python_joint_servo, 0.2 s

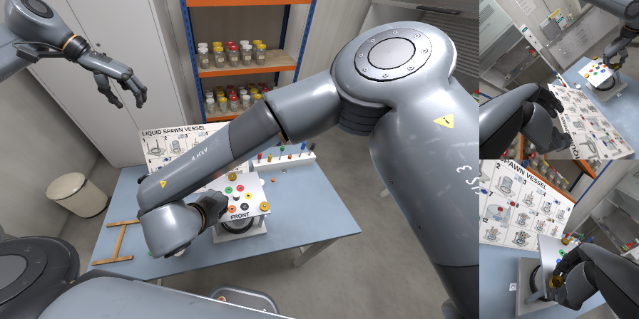R joints 117 7 -95 105 -102 87 -42, 318 128 200, 4 -2 -100, 96 -27 5, 20, tips 16 28 123, 25 64 125, 6 63 125, -13 42 57. L joints 61 95 -56 70 -44 88 103, 522 422 411, 0 0 -100, -34 94 0, 40, tips 16 -18 123, 26 -75 125, 6 -75 125, -13 -40 67. Torso joints 718. Base. Head 10 48. Camera 127 15 671, 66 12 -74, 18 -98 0
right.servo_j([2.045, 0.130, -1.661, 1.838, -1.788, 1.515, -0.727])
right.gripper.move(0.020)
right.move_thumb(0.016, 0.028, 0.123)
right.move_index(0.025, 0.064, 0.125)
right.move_middle(0.006, 0.063, 0.125)
right.move_ring(-0.013, 0.042, 0.057)
left.servo_j([1.061, 1.663, -0.973, 1.218, -0.769, 1.541, 1.789])
left.gripper.move(0.040)
left.move_thumb(0.016, -0.018, 0.123)
left.move_index(0.026, -0.075, 0.125)
left.move_middle(0.006, -0.075, 0.125)
left.move_ring(-0.013, -0.040, 0.067)
torso.move(0.718)
base.move(0.000, 0.000, 0.000)
head.move(0.179, 0.839)

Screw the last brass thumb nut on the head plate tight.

right.servo_j([1.989, 0.028, -1.656, 1.616, -1.591, 1.694, -0.478])
right.gripper.move(0.005)
right.move_thumb(0.021, 0.059, 0.111)
right.move_index(0.024, 0.047, 0.119)
right.move_middle(0.006, 0.047, 0.118)
right.move_ring(-0.013, 0.041, 0.058)
left.servo_j([1.061, 1.664, -0.973, 1.219, -0.768, 1.541, 1.789])
left.move_thumb(0.017, -0.018, 0.123)
base.move(0.000, 0.000, -0.001)
